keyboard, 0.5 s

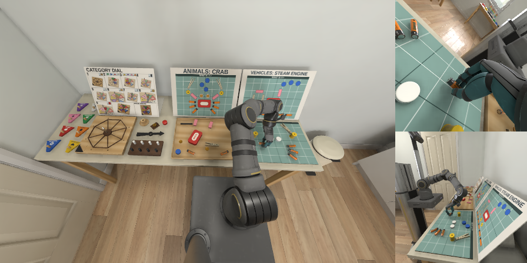R 378 662 364, 0 100 0, -12 0 -99, 9, tips 13 30 104, 17 51 105, 4 51 105. Base. Camera 700, 0 83 56, 100 0 0

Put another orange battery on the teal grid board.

> d1 f19 w2 x9
